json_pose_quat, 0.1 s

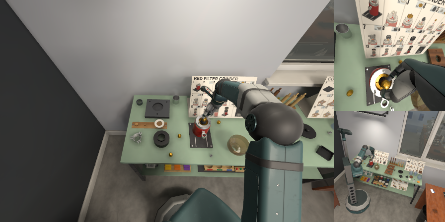R 451 422 178, -60 1 -80, 80 0 -60, 15, tips 15 26 124, 15 69 125, 6 44 74. Base. Head 49 54. Camera -11 229 861, 38 44 -81, 76 -65 0
{"arm": {"position": [0.451, 0.422, 0.178], "rotation": [0.225, -0.673, -0.669, 0.221], "gripper": 0.015, "thumb": [0.015, 0.026, 0.124], "index": [0.015, 0.069, 0.125], "middle": [0.006, 0.044, 0.074]}, "base": [0.000, 0.000, 0.000], "head": [0.862, 0.949]}

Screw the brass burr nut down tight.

{"arm": {"position": [0.448, 0.419, 0.178], "rotation": [0.272, -0.815, -0.484, 0.164], "gripper": 0.012, "index": [0.015, 0.063, 0.124]}}
